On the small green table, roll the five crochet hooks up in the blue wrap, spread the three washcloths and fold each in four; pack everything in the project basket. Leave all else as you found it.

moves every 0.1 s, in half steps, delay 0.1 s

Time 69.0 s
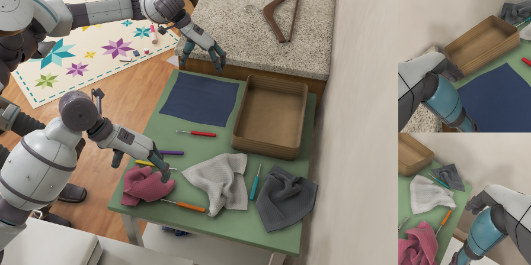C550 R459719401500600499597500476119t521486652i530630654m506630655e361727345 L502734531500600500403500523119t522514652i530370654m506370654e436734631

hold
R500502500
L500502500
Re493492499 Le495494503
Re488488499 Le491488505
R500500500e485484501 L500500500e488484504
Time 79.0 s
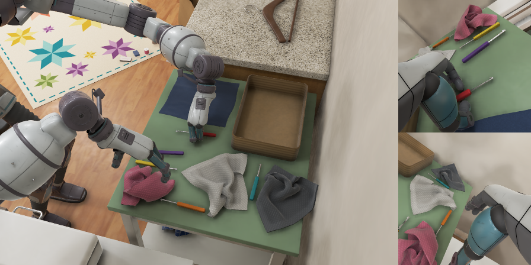C550 R459719401500600499597500477119t521486652i530630654m506630655e344702345 L498771477500600500515500599015t524466634i526417635m509446593e439727592

hold
Lt500498500i500501501
Lt500495500i501504501
Li501505500
L501502502i501505500
Li500505500
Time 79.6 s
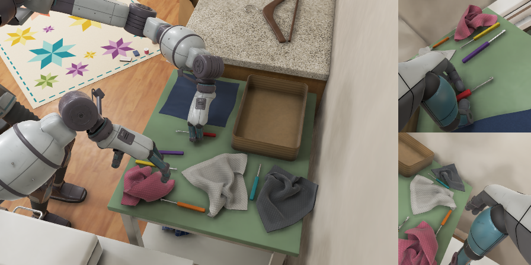C550 R459719401500600499597500477119t521486652i530630654m506630655e344702345 L498771477500600500515500599008t524462634i527421635m509446593e439727591

Lt500499500i500505500
Lt500498500i500505500
Lt500497500i501505500
Lt500496499i501505500
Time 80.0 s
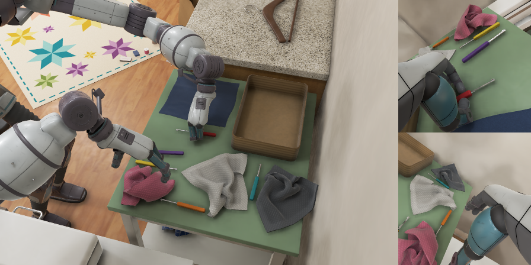C550 R459719401500600499597500477119t521486652i530630654m506630655e344702345 L498771478500600500515500599003t524460634i527427635m509446593e439727592

Lt500499499i500500501
Lt500499499i500501499m500500499
L500502500t500497498i500502498m500501496
hold
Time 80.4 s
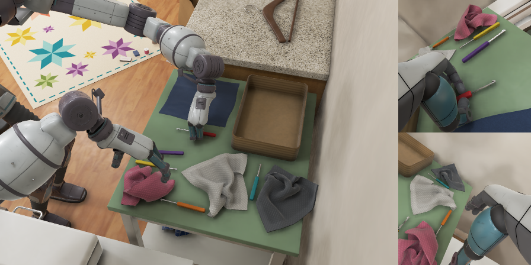C550 R459719401500600499597500477119t521486652i530630654m506630655e344702345 L498771478500600500515500599002t524460633i527429636m509446593e439727592

L500502500t500496499i500503499m500500496
L500502500m500500496
Lm500500496
Lt501497499m500500496
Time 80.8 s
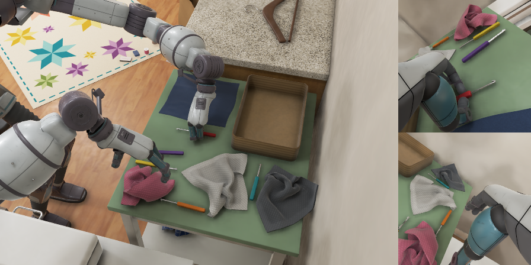C550 R459719401500600499597500477119t521486652i530630654m506630655e344702345 L498771478500600500515500599000t524458633i527429635m509446587e439727592

L500504500
Lm500500497
hold
L500502500m500499498
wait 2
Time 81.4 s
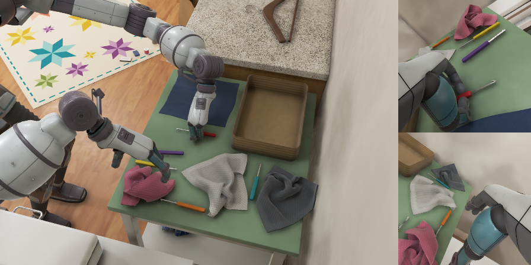C550 R459719401500600499597500477119t521486652i530630654m506630655e344702345 L498771478500600500515500599001t524458633i527429635m509445582e439727592

L500494500
L500486500499502498500
L500482500
L500482500
